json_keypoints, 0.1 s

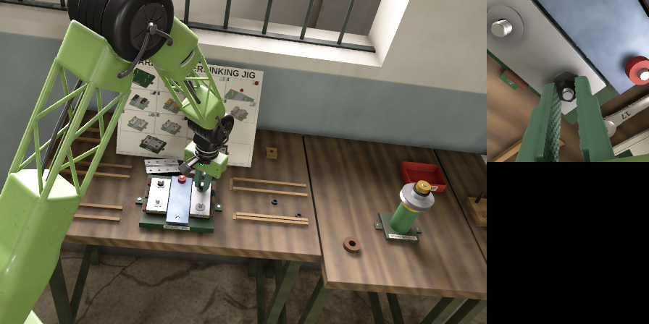R 696 60 43, 0 0 -100, -28 96 0, 16. Base. Camera 17 -529 1003, 60 42 -68, 67 -73 15
{"arm": {"points": [696.0, 59.8, 163.3, 701.1, 43.1, 43.2, 690.9, 77.4, 43.3]}, "base": [0.0, 0.0, 0.000]}

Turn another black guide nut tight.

{"arm": {"points": [695.9, 59.9, 163.3, 703.4, 36.0, 43.2, 688.6, 84.6, 43.4]}, "base": [0.2, -0.1, 0.000]}
